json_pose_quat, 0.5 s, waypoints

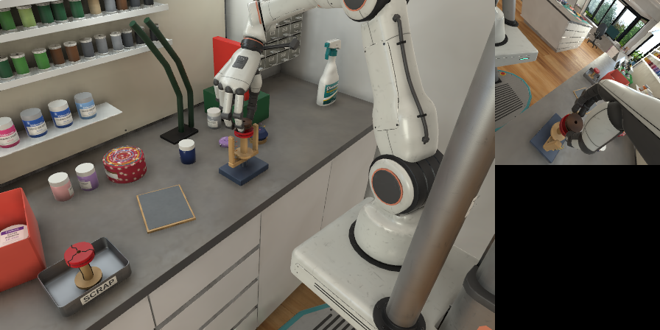R 554 10 184, 0 -1 -100, -32 95 -1, 48, tips 21 32 177, 34 101 178, 9 101 177, -14 57 94, -30 55 84. Base. Camera -167 607 687, 62 -53 -58, -64 -76 0
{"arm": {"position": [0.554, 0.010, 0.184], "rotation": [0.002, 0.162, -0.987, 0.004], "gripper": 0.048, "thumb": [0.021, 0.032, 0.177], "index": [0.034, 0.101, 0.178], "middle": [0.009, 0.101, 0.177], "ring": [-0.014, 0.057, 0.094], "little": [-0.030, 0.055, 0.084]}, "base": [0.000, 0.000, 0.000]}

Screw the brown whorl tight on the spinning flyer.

{"arm": {"rotation": [0.003, 0.067, -0.998, 0.005], "gripper": 0.024, "thumb": [0.024, 0.063, 0.168], "index": [0.032, 0.087, 0.174], "middle": [0.009, 0.087, 0.173], "ring": [-0.014, 0.057, 0.087], "little": [-0.029, 0.057, 0.078]}}
